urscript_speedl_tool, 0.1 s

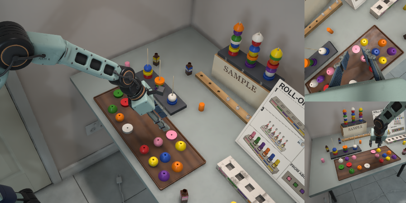R 35 975 775, 49 87 6, 12 0 -99, 50. Camera 1091, 0 75 66, 100 1 0

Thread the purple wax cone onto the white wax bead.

speedl(in_tool([-0.028, 0.236, 0.043, -0.28, 0.00, 0.49]), a=5)
rq_move(162)
